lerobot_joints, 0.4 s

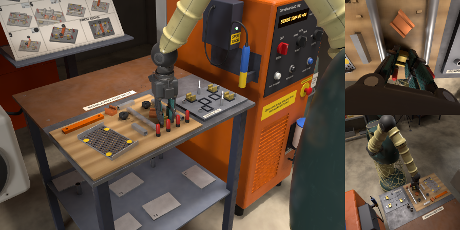R joints 144 -3 6 114 -1 -30 46, 673 -143 41, 0 1 -100, -61 -79 -1, 24. Torso joints 575. Camera 124 692 646, 45 -73 -52, -85 -52 -1
{"j1.pos": 143.9, "j2.pos": -3.5, "j3.pos": 6.5, "j4.pos": 114.0, "j5.pos": -1.2, "j6.pos": -29.6, "j7.pos": 46.2, "grip.pos": 21, "t1.pos": 575.1}

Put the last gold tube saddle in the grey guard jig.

{"j1.pos": 145.0, "j2.pos": -3.4, "j3.pos": 6.5, "j4.pos": 114.1, "j5.pos": -1.1, "j6.pos": -30.5, "j7.pos": 46.2, "grip.pos": 0, "t1.pos": 575.2}
